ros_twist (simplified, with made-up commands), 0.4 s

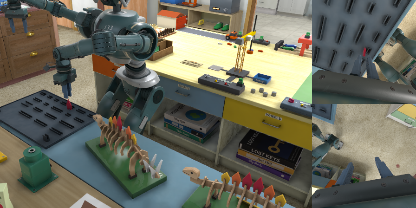R 367 -480 280, 0 1 -100, 71 -71 -1, 61. L 376 64 89, 0 0 -100, -90 -44 0, 15. Base. Camera 906 1267 745, -59 -64 -49, -75 67 3

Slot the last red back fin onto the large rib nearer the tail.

right_twist: {linear: {x: 0.000, y: 0.000, z: 0.000}, angular: {x: 0.00, y: 0.00, z: 0.00}}
right_gripper: {position: 0.061}
left_twist: {linear: {x: -0.001, y: -0.003, z: -0.006}, angular: {x: 0.00, y: 0.00, z: 0.00}}
left_gripper: {position: 0.015}
cmd_vel: {linear: {x: 0.000, y: 0.000}, angular: {z: 0.000}}
